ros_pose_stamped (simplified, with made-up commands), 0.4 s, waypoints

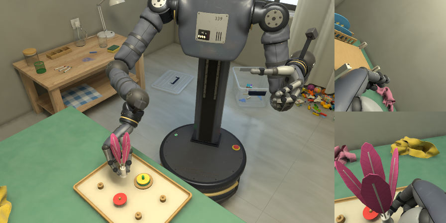R 715 -135 829, 50 44 -75, 65 -76 0, 3, tips 14 33 124, 16 58 125, 7 45 63, -10 41 57, -22 41 51. L 532 217 1086, 55 -83 4, -83 -55 6, 96, tips 15 12 123, 21 -106 124, 4 -106 125, -13 -107 122, -28 -104 102. Camera 1173 157 1446, -76 -25 -61, -31 95 -1
right_pose: {position: {x: 0.7149, y: -0.1351, z: 0.8291}, orientation: {x: -0.876, y: -0.326, z: -0.334, w: 0.125}}
right_gripper: {position: 0.0027}
right_thumb: {thumb_x: 0.0144, thumb_y: 0.0335, thumb_z: 0.1241}
right_index: {index_x: 0.0161, index_y: 0.0578, index_z: 0.1251}
right_middle: {middle_x: 0.0067, middle_y: 0.0445, middle_z: 0.0630}
right_ring: {ring_x: -0.0097, ring_y: 0.0409, ring_z: 0.0568}
right_little: {little_x: -0.0218, little_y: 0.0413, little_z: 0.0514}
left_pose: {position: {x: 0.5323, y: 0.2167, z: 1.0858}, orientation: {x: 0.618, y: -0.310, z: 0.626, w: 0.361}}
left_gripper: {position: 0.0960}
left_thumb: {thumb_x: 0.0150, thumb_y: 0.0120, thumb_z: 0.1231}
left_index: {index_x: 0.0211, index_y: -0.1056, index_z: 0.1242}
left_middle: {middle_x: 0.0040, middle_y: -0.1062, middle_z: 0.1253}
left_ring: {ring_x: -0.0126, ring_y: -0.1069, ring_z: 0.1215}
left_little: {little_x: -0.0282, little_y: -0.1044, little_z: 0.1022}

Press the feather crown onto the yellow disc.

right_pose: {position: {x: 0.6951, y: -0.0970, z: 0.8269}, orientation: {x: -0.875, y: -0.327, z: -0.334, w: 0.127}}
right_gripper: {position: 0.0000}
right_thumb: {thumb_x: 0.0191, thumb_y: 0.0605, thumb_z: 0.1130}
right_index: {index_x: 0.0206, index_y: 0.0319, index_z: 0.1122}
right_middle: {middle_x: 0.0067, middle_y: 0.0444, middle_z: 0.0630}
right_ring: {ring_x: -0.0102, ring_y: 0.0422, ring_z: 0.0561}
right_little: {little_x: -0.0212, little_y: 0.0406, little_z: 0.0524}
left_pose: {position: {x: 0.5322, y: 0.2165, z: 1.0861}, orientation: {x: 0.618, y: -0.310, z: 0.626, w: 0.361}}
